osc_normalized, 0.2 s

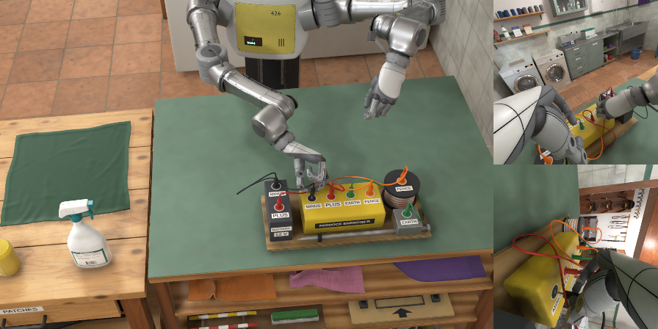R 861 223 123, 76 18 -63, -22 98 2, 0, tips 18 39 123, 20 62 125, 7 47 72, -11 45 64. L 704 352 295, 1 -38 -93, -100 0 0, 11, tips 16 -31 122, 18 -70 124, 7 -47 80, -11 -43 71. Base. Camera 1958 244 1459, -66 -12 -74, -14 99 -4

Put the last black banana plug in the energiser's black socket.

[-0.002, -0.003, -0.023, 0.000, 0.000, 0.000, 1.00, 0.000, 0.000, 0.000, 0.000, 0.000, 0.000, 0.000, 0.000, 0.000, 0.000, 0.000, 0.006, 0.000, 0.000, 0.000, 0.000, 0.000, 0.000, 0.80, 0.000, 0.000, 0.000, 0.000, 0.000, 0.000, 0.000, 0.000, 0.000, 0.000, 0.000, 0.000, 0.000, 0.000, 0.000]
